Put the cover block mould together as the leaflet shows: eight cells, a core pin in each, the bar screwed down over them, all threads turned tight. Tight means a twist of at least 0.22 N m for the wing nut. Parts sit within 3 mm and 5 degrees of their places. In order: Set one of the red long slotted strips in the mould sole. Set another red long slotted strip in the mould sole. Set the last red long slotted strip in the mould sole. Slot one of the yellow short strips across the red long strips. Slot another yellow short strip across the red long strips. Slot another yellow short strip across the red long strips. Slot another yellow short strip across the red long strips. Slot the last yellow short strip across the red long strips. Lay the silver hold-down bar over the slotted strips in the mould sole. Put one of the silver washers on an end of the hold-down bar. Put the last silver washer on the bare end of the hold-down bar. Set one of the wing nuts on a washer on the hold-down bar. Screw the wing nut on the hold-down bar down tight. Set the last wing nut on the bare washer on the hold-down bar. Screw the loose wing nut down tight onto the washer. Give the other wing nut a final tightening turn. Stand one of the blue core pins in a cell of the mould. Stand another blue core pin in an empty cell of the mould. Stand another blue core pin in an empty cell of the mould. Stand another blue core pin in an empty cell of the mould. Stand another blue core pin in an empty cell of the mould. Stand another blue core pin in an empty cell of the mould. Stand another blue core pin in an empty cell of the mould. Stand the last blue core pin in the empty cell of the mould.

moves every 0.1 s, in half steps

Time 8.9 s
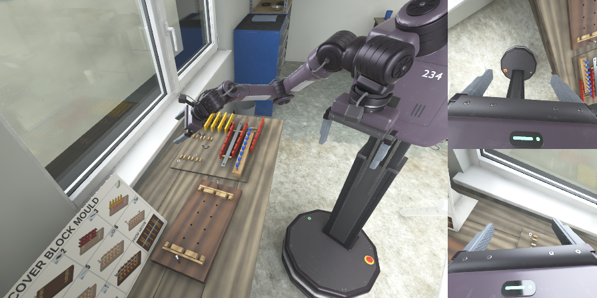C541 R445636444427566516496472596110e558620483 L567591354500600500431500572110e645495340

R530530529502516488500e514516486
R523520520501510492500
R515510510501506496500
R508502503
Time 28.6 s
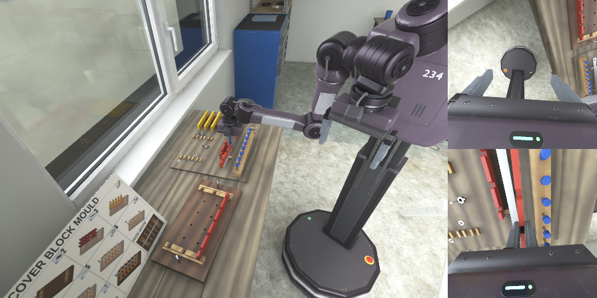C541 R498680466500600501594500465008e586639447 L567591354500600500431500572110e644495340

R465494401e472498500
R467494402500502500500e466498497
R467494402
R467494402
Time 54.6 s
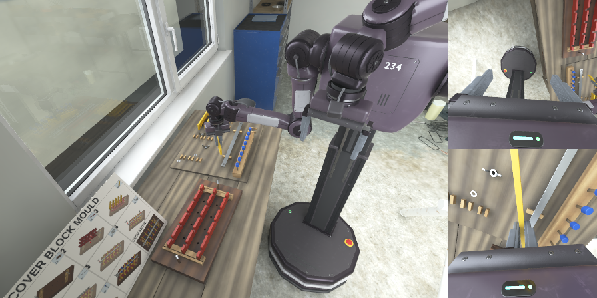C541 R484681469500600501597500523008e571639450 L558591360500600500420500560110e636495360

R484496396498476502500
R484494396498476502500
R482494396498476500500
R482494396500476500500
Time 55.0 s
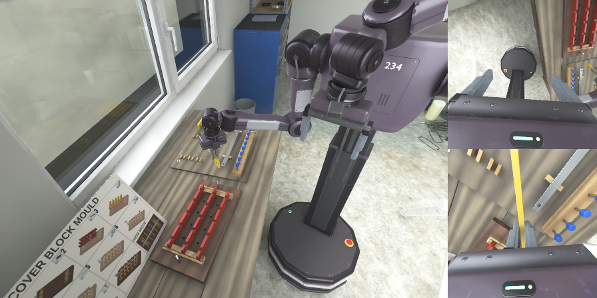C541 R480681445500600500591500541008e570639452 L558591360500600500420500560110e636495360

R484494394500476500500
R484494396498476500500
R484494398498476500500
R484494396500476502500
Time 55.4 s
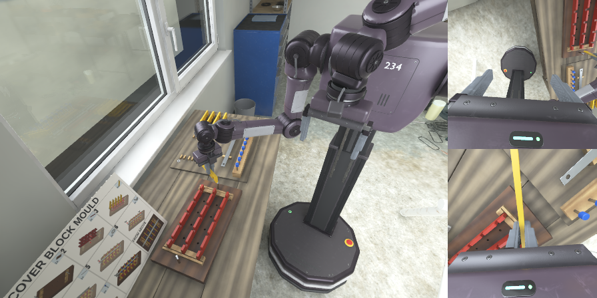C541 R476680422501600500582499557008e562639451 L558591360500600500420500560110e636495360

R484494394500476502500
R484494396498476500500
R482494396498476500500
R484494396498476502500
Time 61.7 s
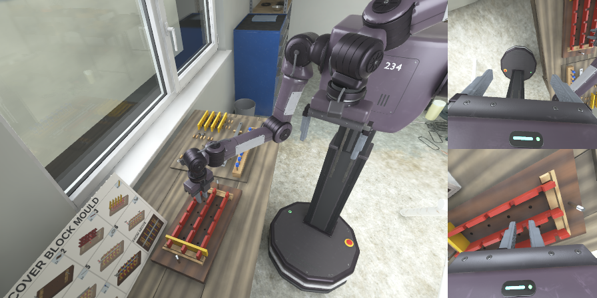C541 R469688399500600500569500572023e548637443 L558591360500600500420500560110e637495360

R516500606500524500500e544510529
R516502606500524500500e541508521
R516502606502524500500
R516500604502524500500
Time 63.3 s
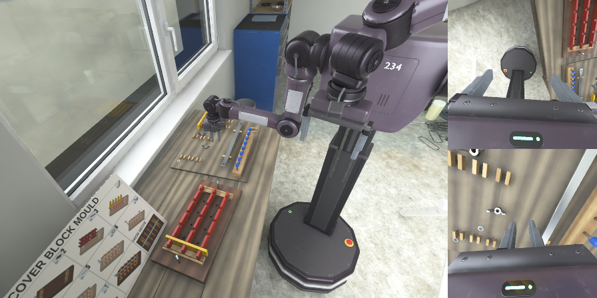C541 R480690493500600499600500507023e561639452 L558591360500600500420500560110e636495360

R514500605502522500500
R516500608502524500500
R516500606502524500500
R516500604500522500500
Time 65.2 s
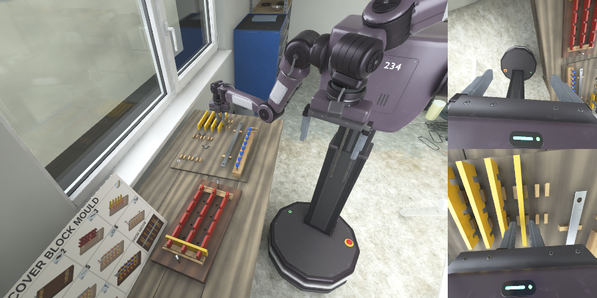C541 R485695539500600500596500471023e545634471 L558591360500600500420500560110e637495360

hold
hold
hold
R502510498498500500500
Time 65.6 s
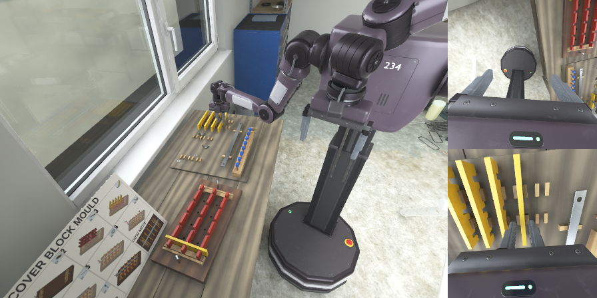C541 R485695539500600500596500471023e545634471 L558591360500600500420500560110e637495360

R503520496
R503522496
R502518498
R502510500
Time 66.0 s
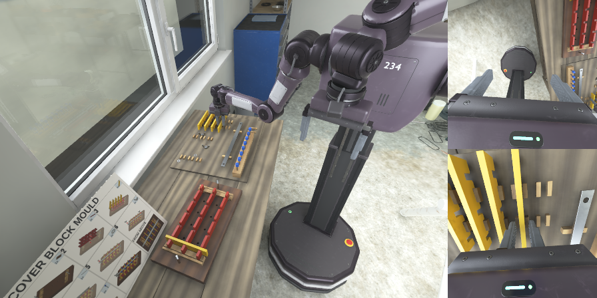C541 R485700538501600500596499471023e545634471 L558591360500600500420500560110e637495360

R504504501
hold
hold
R502498500500500502477
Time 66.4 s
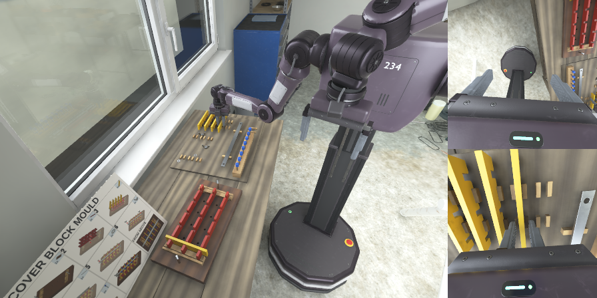C541 R485700538500600500596500471023e545634471 L558591360500600500420500560110e637495360

hold
hold
hold
hold
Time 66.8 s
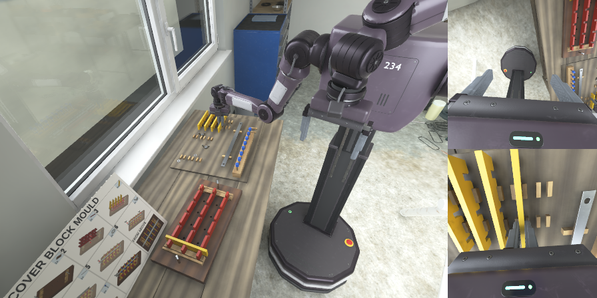C541 R485700538500600499596500471008e544634471 L558591360500600500420500560110e637495360

hold
R502496500
R502484500
R501470496
R500464472500494500500
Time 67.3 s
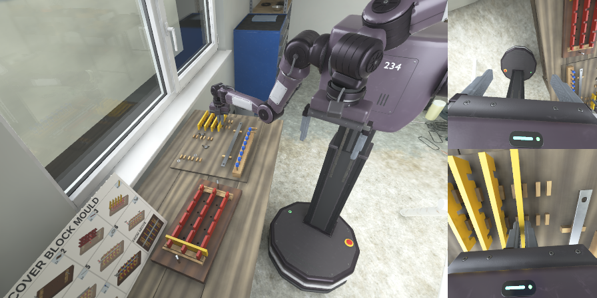C541 R485697538500600499596500471008e545634471 L558591360500600500420500560110e637495360

R497462443500486500500
R495470418500480500500
R493480402500476500500
R492486396498476500500
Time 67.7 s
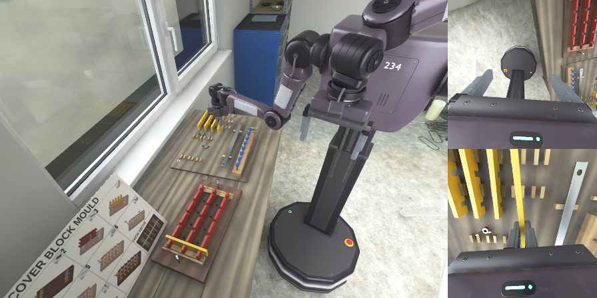C541 R484691521500600500599500485008e552638462 L558591360500600500420500560110e637495360

R492486396498476500500
R492486397498474500500
R492488397500474500500e530504464
R492488397500474500500
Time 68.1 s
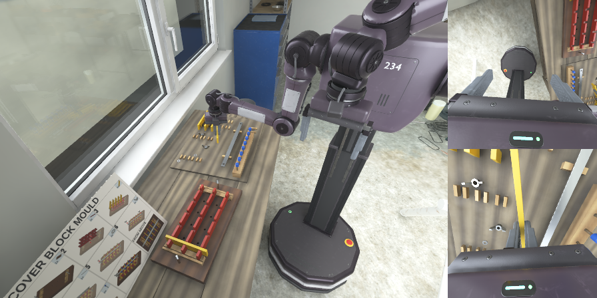C541 R481688498500600500600500505008e560639453 L558591360500600500420500560110e636495360

R492486396498474500500
R494486398498476500500
R492486396498476502500
R492486397500474502500
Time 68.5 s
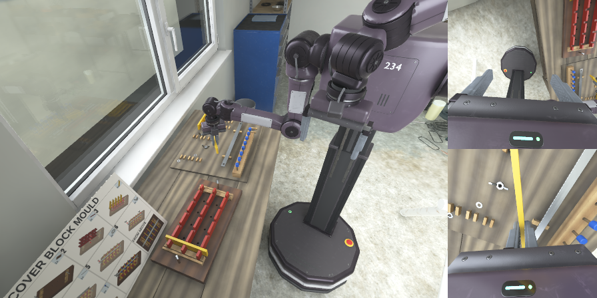C541 R479685475500600500597500524008e566639449 L558591360500600500420500560110e636495360

R492486397500474500500
R492488397498474500500
R492486397498474500500
R492486396500476500500
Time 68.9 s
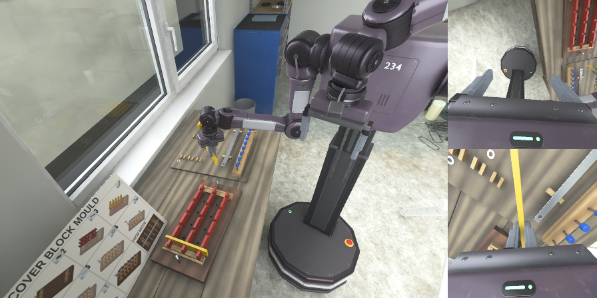C541 R477683452500600500590500543008e567639449 L558591360500600500420500560110e636495360

R492486397500476502500
R492486397498474500500
R492486396498474500500
R492486396500474502500
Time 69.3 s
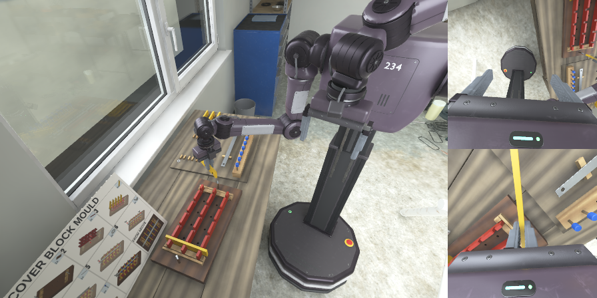C541 R475680428500600500580500560008e562639449 L558591360500600500420500560110e636495360

R492486397500476502500
R492484396498476500500
R492484397498474500500
R492486397500474500500
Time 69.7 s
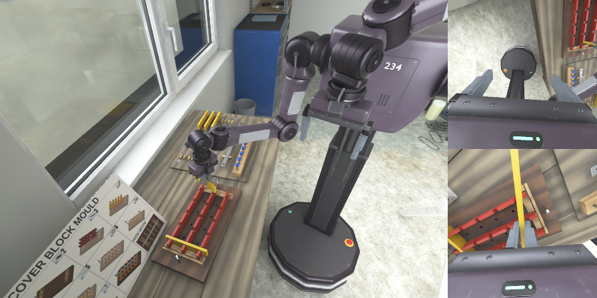C541 R473677405500600500567500574008e553638444 L558591360500600500420500560110e637495360

R492486397500476500500
R492484396498474502500
R492486396498474502500
R494492398498476500500
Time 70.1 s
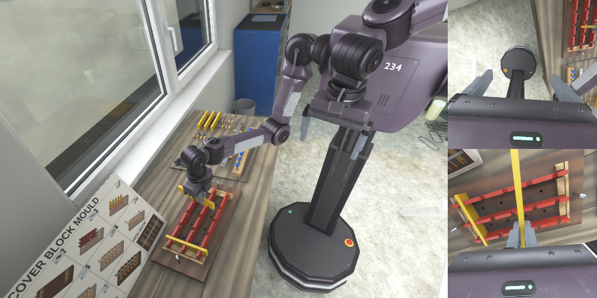C541 R470675382500600500552500586008e543635434 L558591360500600500420500560110e637495360

R493502402500476500500
R494524422500480502500
R498542447498486502500
R500542474
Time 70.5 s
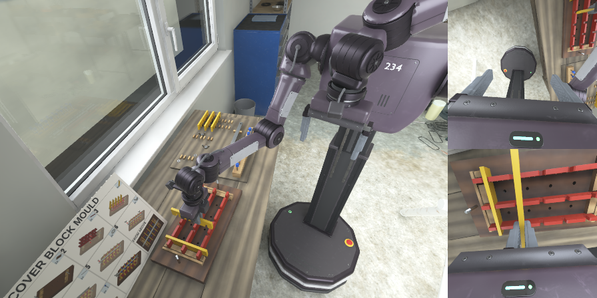C541 R469680364500600500538500592008e536630426 L558591359500600500420500560110e637495360

R502532490
R502520500
R504510501
R504504501
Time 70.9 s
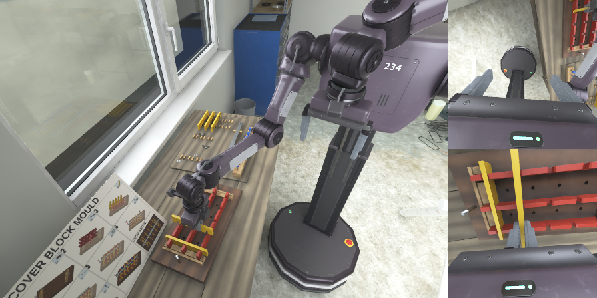C541 R468685363500600499538501593008e535629425 L558591360500600500420500560110e637495360

R502502500
R502500500
hold
hold
R504500503502498500500
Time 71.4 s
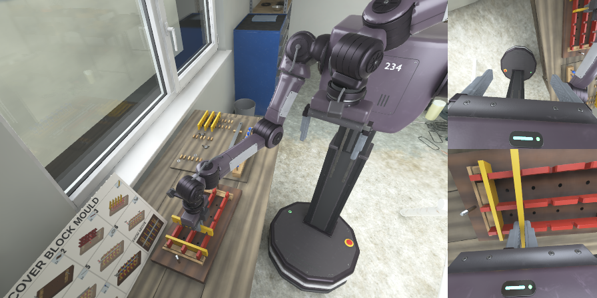C541 R468686363500600499538501593008e535629425 L558591360500600500420500560110e637495360

R504506503
R502512500502498500500
R502518498
R504522501
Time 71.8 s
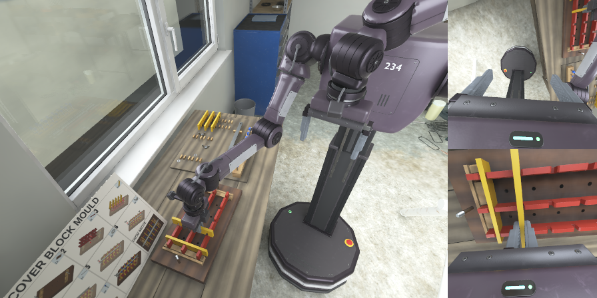C541 R468689363500600501536499593008e534629425 L558591360500600500420500560110e637495360

R504524503
R504524503
R502522500
R502516500
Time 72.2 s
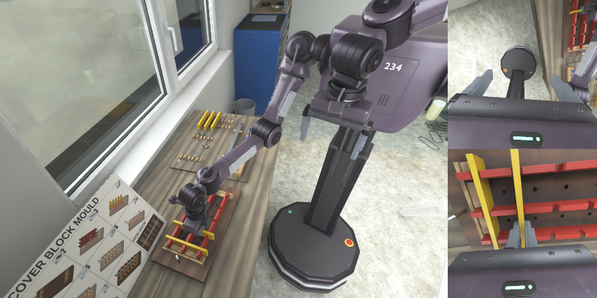C541 R468695363500600501536499593008e534628425 L558591360500600500420500560110e637495360

R502512500
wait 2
R504498501
hold
R504498501500500500512
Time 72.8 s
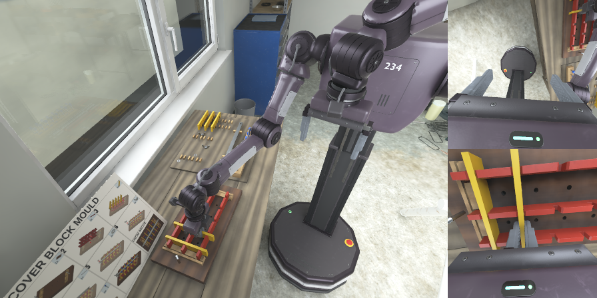C541 R468697363500600501536499593008e533628425 L558591360500600500420500560110e637495360

hold
hold
hold
hold
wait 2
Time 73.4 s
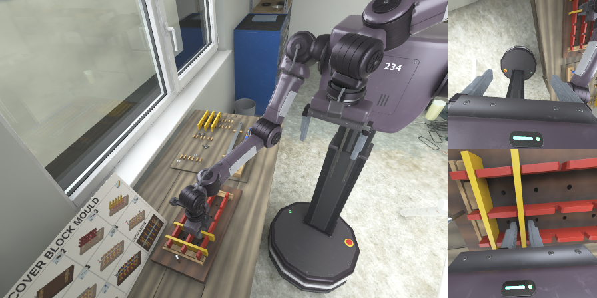C541 R469697363500600501536499593020e533628425 L558591360500600500420500560110e637495360

R502492500
R502486500
R504478501
R503470507500502500503
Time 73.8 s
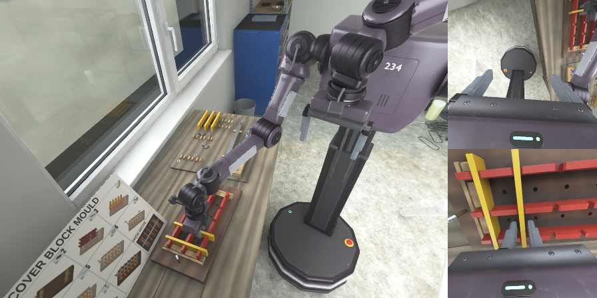C541 R469693363500600501537499593020e534628425 L558591360500600500420500560110e637495360

R504464527500506500500
R506462554500512500500
R507474582500520500500
R507490600500524500500
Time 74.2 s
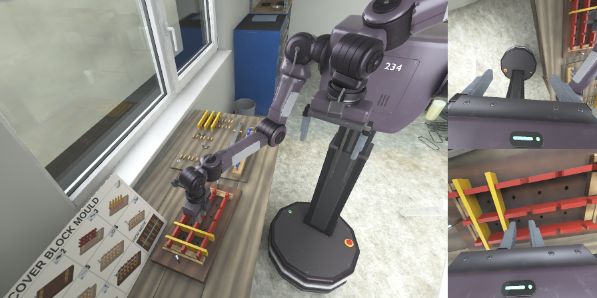C541 R469687377500600500547500588023e539633432 L558591360500600500420500560110e637495360

R508498606500524500500
R508500604500524500500
R506502606502526500500
R506502606502526500500
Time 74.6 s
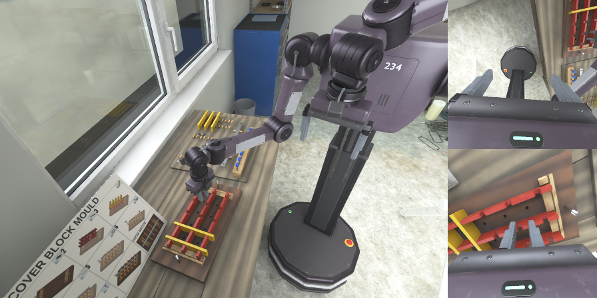C541 R470688401500600500563500577023e549638442 L558591360500600500420500560110e637495360

R508502606500526500500
R508500606500526500500
R506500606502526500500e530504517
R506500604502524500500
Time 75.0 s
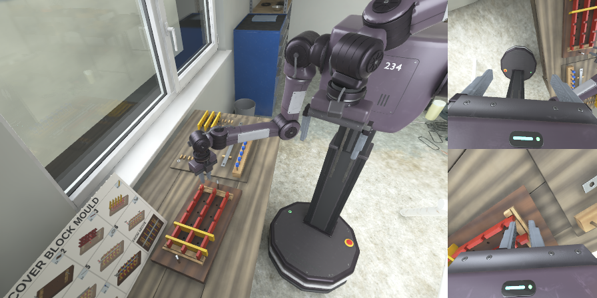C541 R471688424500600500577500563023e557639448 L558591360500600500420500560110e637495360

R508502606500524500500
R506502606500526500500
R506500606502526500500
R506500604502524502500
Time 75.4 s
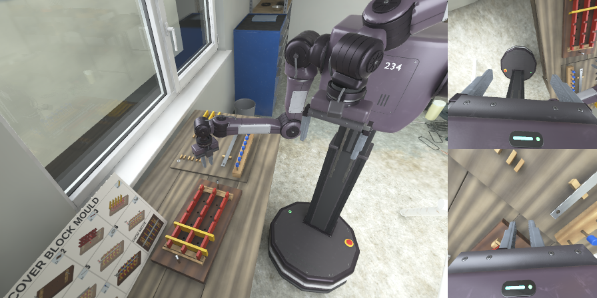C541 R472689448500600500588500547023e562639450 L558591360500600500420500560110e637495360

R506500604500524502500
R508500606500526500500
R508500606500526500500
R506500606502524500500
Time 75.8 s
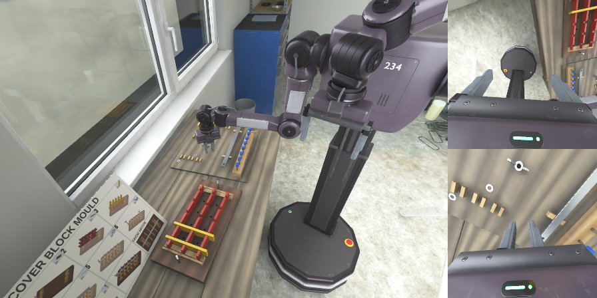C541 R473689471500600499596500529023e561639450 L558591360500600500420500560110e637495360

R506500606502526500500
R508500606500526500500
R506500606500524500500
R506500604502524500500
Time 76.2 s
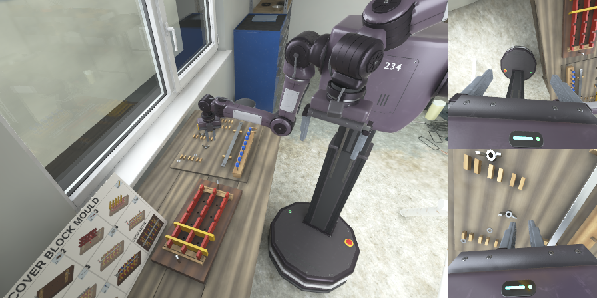C541 R473690495500600499599500510023e555639454 L558591360500600500420500560110e637495360

R506500606502526500500
R508500606502526500500
R508500606500526500500
R506500604500524500500
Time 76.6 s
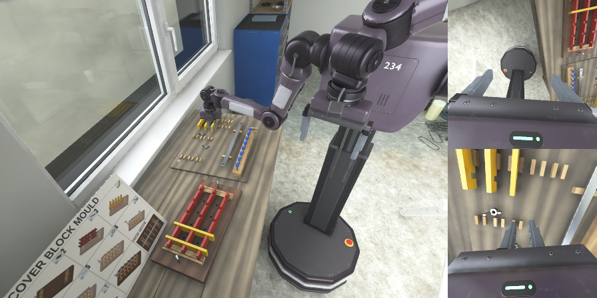C541 R474691518500600499600500490023e547637462 L558591360500600500420500560110e637495360

R506500602502524500500
R507502596502522500500
R506504576502518500500
R503506555502514502500
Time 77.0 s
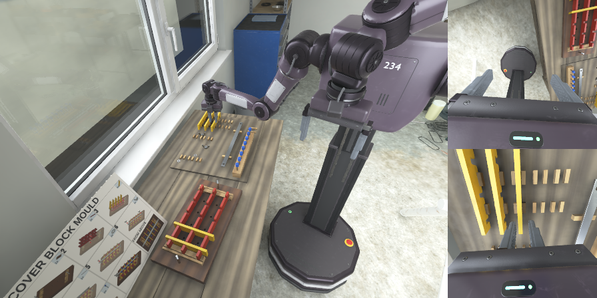C541 R475692537500600500597500475023e540632473 L558591360500600500420500560110e637495360

R505508535500508502500
R505508521500504500500
R502508510
R501506506502502500500
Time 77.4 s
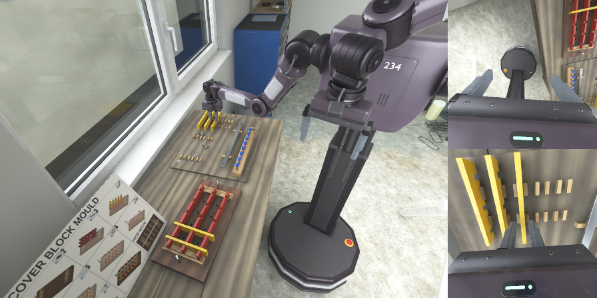C541 R475694542500600500596500472023e538630477 L558591360500600500420500560110e637495359

R504504503
R504502499
R502500498
hold
hold
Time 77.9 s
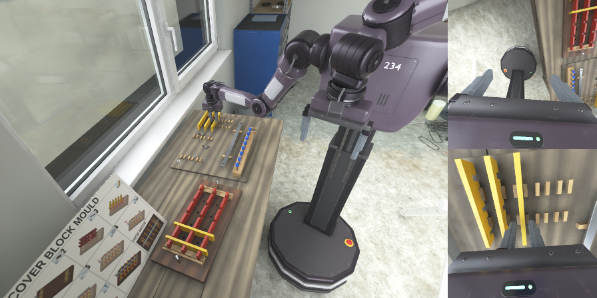C541 R475695542500600500596500471023e538630477 L558591360500600500420500560110e637495359

R504510501
R504520499
R504520499498500500500
R502516500
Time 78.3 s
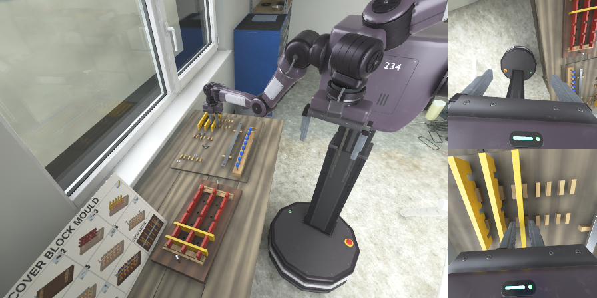C541 R475698542500600500596500471023e537630477 L558591360500600500420500560110e637495360

R502508500
R502502500
R502500500
hold
